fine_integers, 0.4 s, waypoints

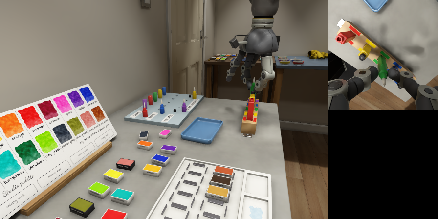R 366 158 120, 5 -1 -100, 97 -22 5, 16, tips 0 -21 175, 30 107 170, 0 18 178, -30 107 170. Base. Camera -135 738 302, 84 -42 -34, -46 -89 -4
36643,15764,11952,24205,19342,506,1605,0,-2120,17543,3034,10726,16974,0,1815,17770,-3034,10743,17001,0,0,0

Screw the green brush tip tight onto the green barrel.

36650,15837,12029,14813,27378,729,2104,0,-2341,17540,3034,11600,16398,0,2137,17762,-3034,11580,16431,-1,1,-1
